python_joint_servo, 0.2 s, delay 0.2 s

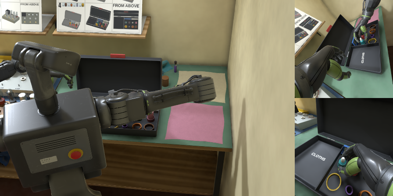R joints 67 90 -104 140 8 -40 117, 363 -256 868, 20 46 -87, 95 -31 6, 31, tips 16 24 124, 22 69 126, 4 69 125, -12 70 122, -28 72 109. L joints 87 30 -84 101 97 -48 -11, 450 -45 991, 2 -17 -98, -19 97 -17, 55, tips 15 -12 124, 21 -82 125, 4 -82 126, -13 -82 122, -28 -85 109. Torso joints 399. Base. Camera -879 -81 1953, 75 -20 -63, -29 -96 -4
right.servo_j([1.171, 1.568, -1.810, 2.445, 0.134, -0.700, 2.038])
right.gripper.move(0.031)
right.move_thumb(0.016, 0.024, 0.124)
right.move_index(0.022, 0.069, 0.126)
right.move_middle(0.004, 0.069, 0.125)
right.move_ring(-0.012, 0.070, 0.122)
right.move_little(-0.028, 0.072, 0.109)
left.servo_j([1.514, 0.531, -1.474, 1.767, 1.694, -0.837, -0.201])
left.gripper.move(0.055)
left.move_thumb(0.015, -0.012, 0.124)
left.move_index(0.021, -0.082, 0.125)
left.move_middle(0.004, -0.082, 0.126)
left.move_ring(-0.013, -0.082, 0.122)
left.move_little(-0.028, -0.085, 0.109)
torso.move(0.399)
base.move(0.000, 0.000, 0.000)

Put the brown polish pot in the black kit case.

right.servo_j([1.211, 1.607, -1.749, 2.464, 0.311, -0.675, 1.888])
left.move_index(0.021, -0.081, 0.125)
left.move_middle(0.004, -0.081, 0.126)
left.move_little(-0.027, -0.085, 0.109)
